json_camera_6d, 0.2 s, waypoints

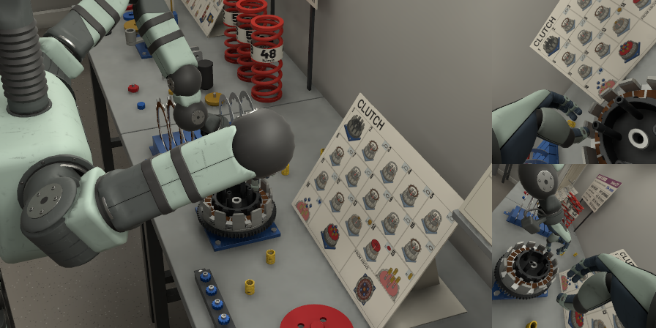R 27 30 1468, -7 71 70, 35 -64 69, 30, tips 13 18 104, 20 60 105, 5 61 105, -8 34 56. L 12 9 1650, 17 77 61, -93 33 -16, 21, tips 13 -22 104, 20 -56 105, 5 -56 105, -9 -34 55. Base. Camera 1054, -1 -82 -57
{"right": {"position": [0.027, 0.030, 1.468], "rotation": [-0.935, -0.294, 0.200, 0.347, -0.638, 0.688], "gripper": 0.030, "thumb": [0.013, 0.018, 0.104], "index": [0.020, 0.060, 0.105], "middle": [0.005, 0.061, 0.105], "ring": [-0.008, 0.034, 0.056]}, "left": {"position": [0.012, 0.009, 1.650], "rotation": [0.325, 0.540, -0.777, -0.929, 0.334, -0.157], "gripper": 0.021, "thumb": [0.013, -0.022, 0.104], "index": [0.020, -0.056, 0.105], "middle": [0.005, -0.056, 0.105], "ring": [-0.009, -0.034, 0.055]}, "base": [0.000, 0.000, 0.000]}

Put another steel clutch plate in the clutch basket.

{"right": {"position": [0.027, 0.030, 1.468], "rotation": [-0.935, -0.293, 0.200, 0.347, -0.638, 0.688], "gripper": 0.030, "thumb": [0.013, 0.018, 0.104], "index": [0.020, 0.060, 0.105], "middle": [0.005, 0.061, 0.105], "ring": [-0.008, 0.035, 0.055]}, "left": {"position": [0.011, 0.005, 1.647], "rotation": [0.321, 0.542, -0.777, -0.932, 0.329, -0.155], "gripper": 0.022, "thumb": [0.013, -0.023, 0.104], "index": [0.020, -0.056, 0.105], "middle": [0.005, -0.056, 0.105], "ring": [-0.008, -0.034, 0.055]}, "base": [0.000, 0.000, 0.000]}
